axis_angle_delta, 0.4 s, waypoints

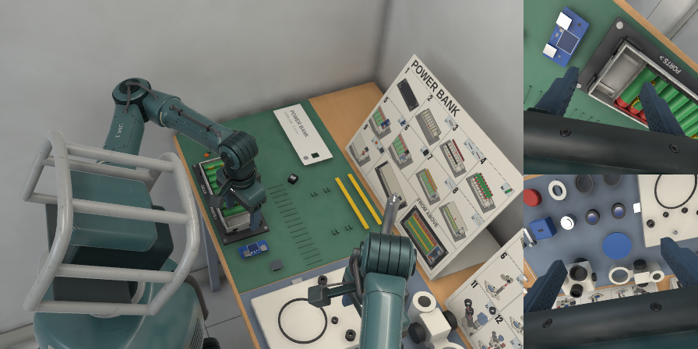R 376 -178 270, 0 0 -100, 0 100 0, 110. L 323 261 55, 0 0 -100, -38 93 0, 72. Base. Camera 85 -511 1125, 23 61 -76, 93 -36 -1

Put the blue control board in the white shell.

right position: 0.0 0.0 0.0
left position: 0.2 -3.7 0.1; rotation: 0.00 -0.01 -1.00 45.5
base: 0.0 0.0 0.0
